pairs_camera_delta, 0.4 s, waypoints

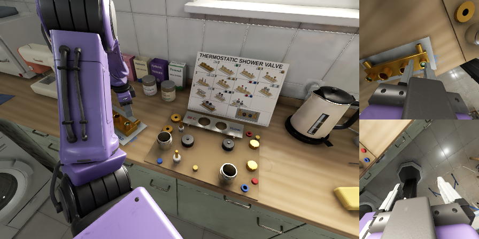R 382 268 207, 0 70 72, 68 53 -51, 94. L -230 -37 722, -1 69 72, 41 66 -63, 30. Base. Head 47 46. Camera 603, 0 -70 -72

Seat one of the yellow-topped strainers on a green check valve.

R: rotation rx=+0.1 ry=+0.0 rz=+0.0 | L: position x=+157 y=+75 z=-72 rotation rx=-0.5 ry=+0.3 rz=-0.1
